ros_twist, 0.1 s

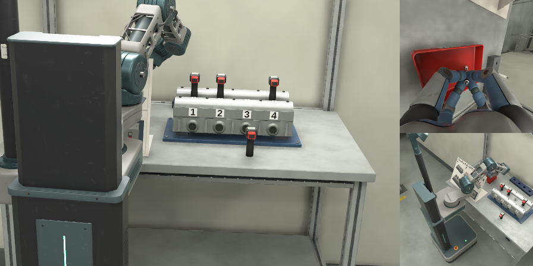R 625 82 64, -8 64 -77, 64 62 46, 4, tips 0 -11 157, 12 0 156, 0 12 157, -11 0 156. Base. Camera -1333 -370 660, 94 7 -33, 9 -100 4

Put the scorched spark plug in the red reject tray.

twist: {linear: {x: 0.000, y: 0.000, z: 0.000}, angular: {x: 0.00, y: 0.00, z: 0.00}}
gripper: {position: 0.005}
thumb: {thumb_x: 0.000, thumb_y: -0.042, thumb_z: 0.011}
index: {index_x: 0.057, index_y: 0.000, index_z: 0.021}
middle: {middle_x: 0.000, middle_y: 0.067, middle_z: 0.026}
ring: {ring_x: -0.057, ring_y: 0.000, ring_z: 0.021}
cmd_vel: {linear: {x: 0.000, y: 0.000}, angular: {z: 0.00}}
